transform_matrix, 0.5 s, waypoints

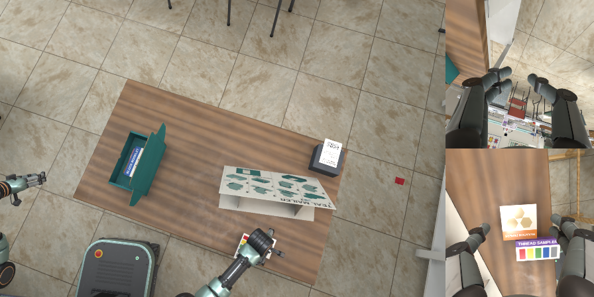R 336 -798 68, -11 -23 -97, -95 32 3, 101, tips 0 -60 146, 12 58 147, -12 58 147. L 514 184 101, 47 -17 -86, -3 98 -21, 25, tips 0 22 145, 12 -21 146, -12 -20 146. Base. Camera 413 -617 1327, 24 3 -97, 11 -99 -1
right matrix: -0.300 -0.947 -0.112 0.336 -0.919 0.319 -0.231 -0.798 0.254 0.034 -0.966 0.068; gripper: 0.101; thumb: 0.000 -0.060 0.146; index: 0.012 0.058 0.147; middle: -0.012 0.058 0.147
left matrix: -0.881 -0.028 0.472 0.514 -0.125 0.977 -0.174 0.184 -0.456 -0.213 -0.864 0.101; gripper: 0.025; thumb: 0.000 0.022 0.145; index: 0.012 -0.021 0.146; middle: -0.012 -0.020 0.146
base: 0.000 0.000 0.000

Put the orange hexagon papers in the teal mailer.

right matrix: -0.293 -0.951 -0.103 0.336 -0.923 0.309 -0.229 -0.801 0.250 0.028 -0.968 0.034; thumb: 0.000 -0.060 0.145; middle: -0.012 0.058 0.146
left matrix: -0.881 -0.028 0.472 0.514 -0.125 0.977 -0.175 0.185 -0.456 -0.213 -0.864 0.101; thumb: 0.000 0.021 0.145
